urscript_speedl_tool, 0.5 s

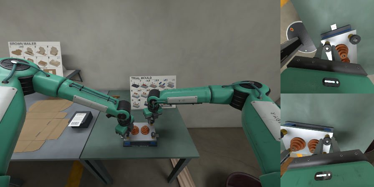R 78 528 399, 1 100 0, 95 -1 32, 28. L -81 530 308, 0 100 0, 47 0 88, 29. Base. Camera 637, 0 59 81, 100 0 0

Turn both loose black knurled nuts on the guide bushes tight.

speedl(in_tool([0.000, 0.001, -0.001, 0.00, -0.02, 2.15]), a=5) # right
rq_move(255) # right
speedl(in_tool([0.002, 0.000, -0.001, 0.01, 0.01, 2.19]), a=5) # left
rq_move(254) # left
set_base([0.000, 0.000, 0.000])
